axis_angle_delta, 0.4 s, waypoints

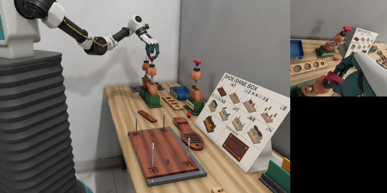R 574 -386 301, 1 1 -100, 1 -100 -1, 15, tips 14 32 124, 24 62 125, 6 62 125, -10 43 56, -22 42 51. Base. Camera -636 -1089 536, 80 50 -33, 53 -85 -1

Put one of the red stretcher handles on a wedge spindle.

position: -0.1 0.0 0.0; rotation: 0.00 0.02 -1.00 19.0; gripper: 1.7; thumb: 0.0 -0.2 0.0; index: 0.0 0.2 0.0; middle: 0.0 0.2 0.0; ring: 0.0 0.0 0.0; little: 0.0 0.0 0.0
base: 0.0 0.0 0.0
